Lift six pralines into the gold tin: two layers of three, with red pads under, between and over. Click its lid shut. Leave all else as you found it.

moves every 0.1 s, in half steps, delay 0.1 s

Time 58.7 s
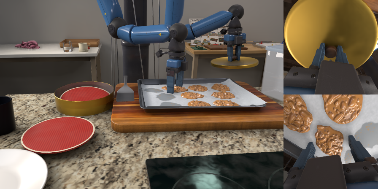C521 R538580486500600500451500413085e474522535 L620563550510599498402509484031e542531572

R498504501500500500497
hold
R499504498500500500497
hold
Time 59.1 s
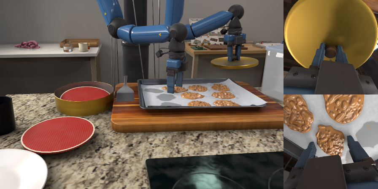C521 R538580486500600500451500413080e474522535 L620563550510599498402509484031e542531572

R498504501500500500497
hold
R498504501500500500497
hold
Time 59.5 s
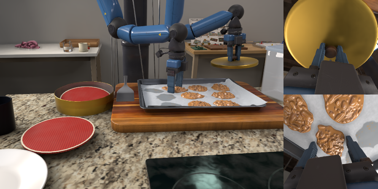C521 R538580486501600500451500413074e474522535 L620563550510599498402509484031e542531572

R498504501500500500497
hold
R498504501501500502497
hold
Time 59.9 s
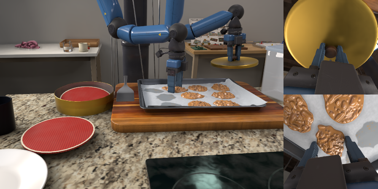C521 R538580486501600500451500413071e474522535 L620563550510599498402509484031e542531572

R498504501500500500497
hold
R498504501500500500497
R498504501500500500497
R498504501500500500497
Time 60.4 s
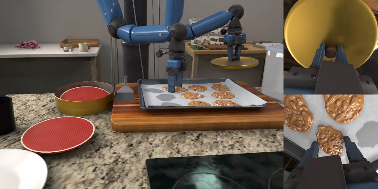C521 R538580486501600500451500413068e474522535 L620563550510599498402509484031e542531572

R497502500500500500497
R497482500
R494452499500500500497
R468438495500494500500
R428446491500484500500
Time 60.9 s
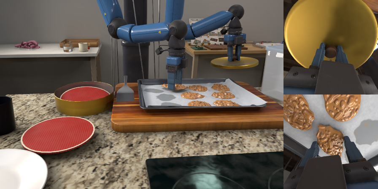C521 R536573486501600499452500412067e472523535 L620563549510600498402509484031e542531572

R397468488501478502500
R379488485500474503500
R372500483498472501500
R372502483500472500500
